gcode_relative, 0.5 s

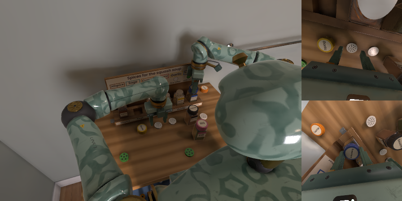R 585 -163 112, -1 0 -100, -90 43 1, 45. L 488 59 38, -1 -1 -100, -1 -100 1, 54. Base. Camera 60 209 609, 70 -19 -69, -28 -96 -2

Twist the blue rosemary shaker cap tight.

T1 G91 G1 X0.0 Y-0.4 Z-1.1 A-0.6 B-0.3 C-58.2 S34.8
